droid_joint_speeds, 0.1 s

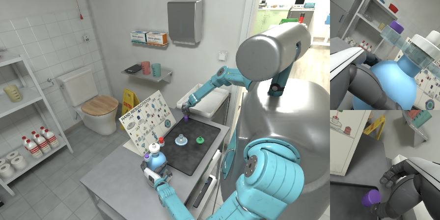R joints 69 55 -120 57 44 -28 100, 478 -575 71, 0 0 -100, 68 -73 0, 46, tips 15 16 124, 24 77 126, 7 77 125. L joints 21 20 -54 73 24 12 88, 484 -5 154, 18 -97 -18, -98 -18 0, 96, tips 15 13 123, 21 -97 125, 5 -101 125. Torso joints 423. Base. Camera 147 556 936, 34 -75 -57, -93 -37 -7

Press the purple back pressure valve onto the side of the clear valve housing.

[-0.25, -0.22, 0.05, -0.39, 0.06, 0.19, 0.02, 0.53, -0.001, 0.021, 0.000, 0.000, -0.015, 0.000, 0.000, -0.010, 0.000, 0.00, 0.00, 0.00, 0.00, 0.00, 0.00, 0.00, 0.14, 0.000, 0.000, 0.000, 0.000, 0.000, 0.000, 0.000, 0.000, 0.000, 0.000, 0.000, 0.000, 0.00]
